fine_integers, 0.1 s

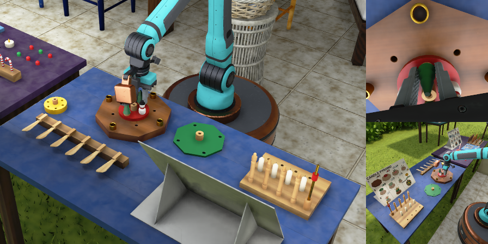R 661 2 65, 0 1 -100, -11 99 1, 25. Camera 1942 958 1230, -67 -40 -62, -54 84 5
66114,177,6482,-1653,31369,223,2548

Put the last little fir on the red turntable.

66201,176,5862,-1663,31366,214,132
